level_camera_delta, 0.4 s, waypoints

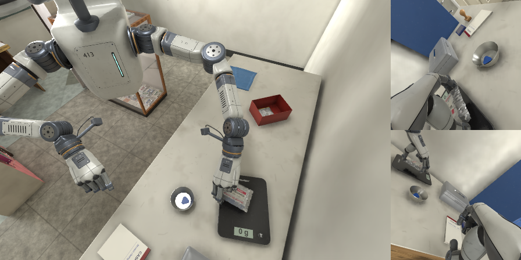R -299 550 187, 19 94 -30, 70 -34 -62, 19, tips 17 23 106, 17 71 108, 6 44 74, -10 40 66, -21 39 60. L 78 612 196, 17 97 -17, 47 7 88, 74, tips 15 -2 124, 24 -90 125, 6 -91 126, -11 -42 56, -22 -42 51. Camera 1533, -3 81 59, 100 4 0

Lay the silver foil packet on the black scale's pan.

R500500499501499499501t500500500m500500499r500501499l500500500 L530516484505499497485t501487501i499506501m500506500r501501500l500500500
